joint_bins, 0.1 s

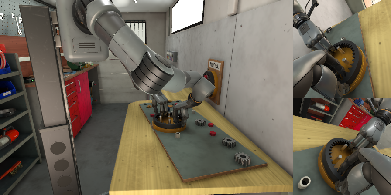R joints 18 50 -39 98 87 -71 -79, 441 -194 902, -1 0 -100, -27 96 0, 13, tips 17 33 123, 25 63 124, 6 62 124, -13 42 57. L joints 51 41 -97 107 30 -28 28, 399 -49 902, 0 0 -100, -27 96 0, 12, tips 17 -33 123, 25 -62 124, 6 -61 124, -14 -43 57. Torso joints 842. Base. Camera -20 -846 1278, 38 88 -29, 92 -40 -2

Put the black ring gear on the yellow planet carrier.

128 127 128 127 128 128 127 0 128 124 131 128 130 129 128 130 129 128 128 128 128 128 128 127 128 128 128 0 127 132 131 128 125 129 128 126 129 128 128 128 128 128 128 128
